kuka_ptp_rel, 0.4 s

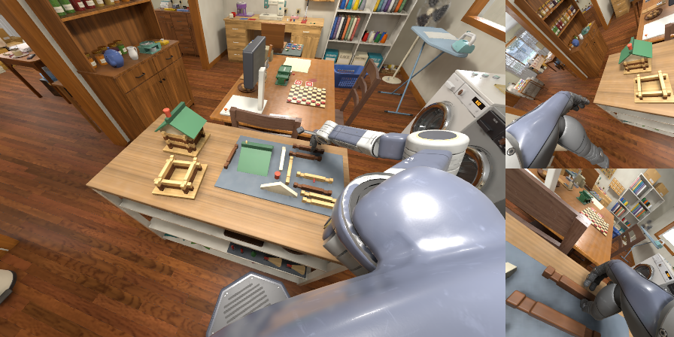R joints 76 82 -116 66 50 -36 66, 506 -604 39, 5 -6 -100, 70 -71 7, 23, tips 14 28 125, 24 66 125, 6 66 126, -10 40 66, -21 39 60. L joints 61 94 -41 97 78 -107 30, 465 304 428, 0 0 -100, -100 0 0, 96, tips 15 12 123, 21 -106 124, 4 -106 125, -13 -107 122, -28 -104 102. Torso joints 631. Base. Head -28 51. Camera 100 -37 646, 55 -30 -78, -47 -88 0

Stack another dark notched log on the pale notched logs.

R: PTP_REL {A1 -0.20, A2 -0.73, A3 -0.07, A4 -0.65, A5 -0.62, A6 0.34, A7 0.18}
R: GRIP(22.6)
